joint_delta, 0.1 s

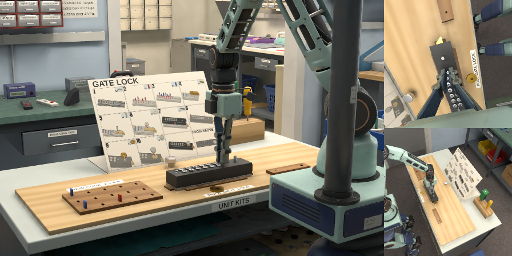R joints -50 24 -45 122 24 44 80, 417 79 959, 0 0 -100, -100 0 0, 8. Torso joints 376. Base. Camera -841 912 1395, 84 -49 -23, -50 -86 0

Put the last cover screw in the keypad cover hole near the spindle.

R504504504502505495495492 B500500500
